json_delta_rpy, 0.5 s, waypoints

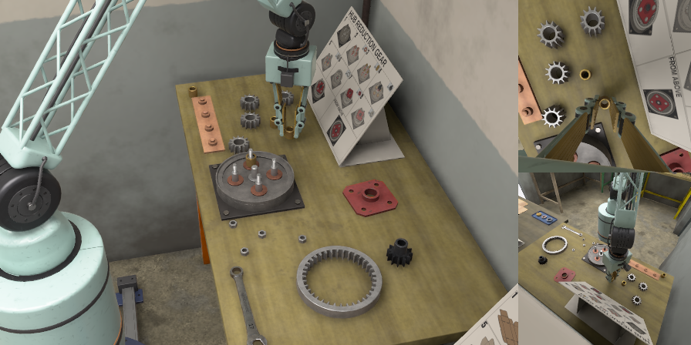R 371 -658 851, 0 0 -100, -42 -91 0, 26. Camera -1043 -289 1938, 74 -15 -65, -21 -98 -1

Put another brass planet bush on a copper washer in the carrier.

{"arm": {"position": {"x": -37.1, "y": 18.0, "z": 80.0}, "rotation": {"roll": 0.2, "pitch": -0.2, "yaw": 0.0}, "grip": 0.13}}
